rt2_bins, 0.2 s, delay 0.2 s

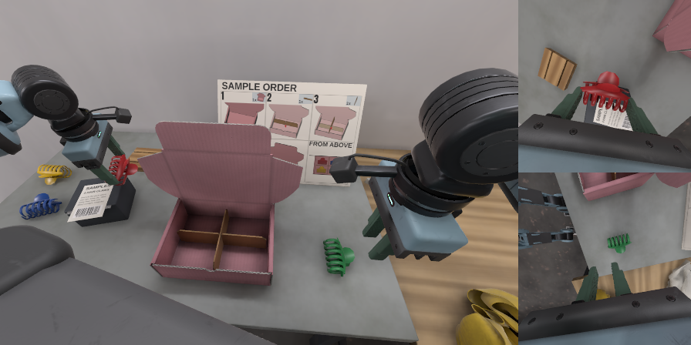R 373 -94 1037, 1 0 -100, 97 24 1, 25. L 416 487 976, 15 6 -99, -86 -48 -16, 76. Base. Head 19 46. Camera 178 26 1340, 66 22 -72, 32 -95 0

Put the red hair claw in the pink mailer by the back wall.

0 128 128 128 128 128 128 196 108 98 128 120 131 180 87 128 128 128 128 128
